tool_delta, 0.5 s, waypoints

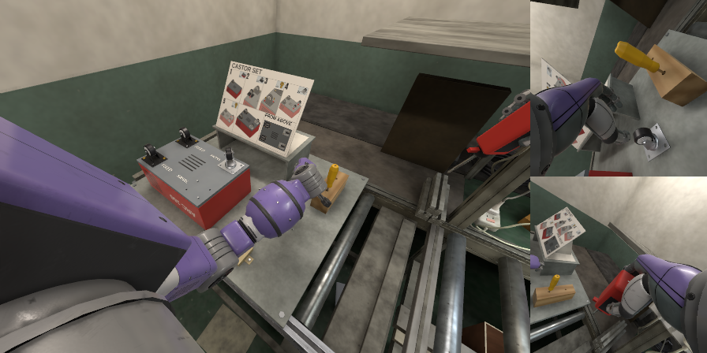R 458 182 319, -1 94 35, -4 -35 94, 35, tips 18 20 125, 23 71 126, 5 70 125, -10 44 56. L 115 506 519, -31 86 42, -50 22 -84, 49, tips 15 -15 124, 24 -78 125, 6 -79 126, -10 -40 66. Base. Head 37 44. Camera 649, 0 69 73, 100 0 0

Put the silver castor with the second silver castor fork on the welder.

R500500499500500500485t502540485i499478493m499480491r500500500 L506515583501501496501t500501500i500500500m499500500r500500500 B500500500
